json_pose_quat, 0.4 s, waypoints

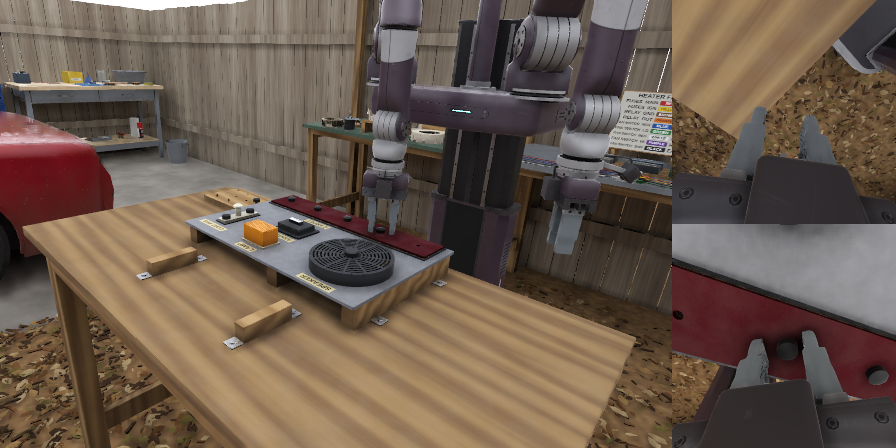R 303 -3 74, 0 0 -100, 50 -86 0, 36. L 247 346 132, 0 0 -100, -85 -53 0, 35. Base. Camera 1048 528 413, -70 -63 -35, -68 73 5
{"right": {"position": [0.303, -0.003, 0.074], "rotation": [0.002, 0.966, 0.260, 0.001], "gripper": 0.036}, "left": {"position": [0.247, 0.346, 0.132], "rotation": [0.001, -0.873, 0.487, -0.001], "gripper": 0.035}, "base": [0.000, 0.000, 0.000]}

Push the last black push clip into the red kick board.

{"right": {"position": [0.304, -0.019, 0.096], "rotation": [0.001, 0.964, 0.267, 0.000]}}
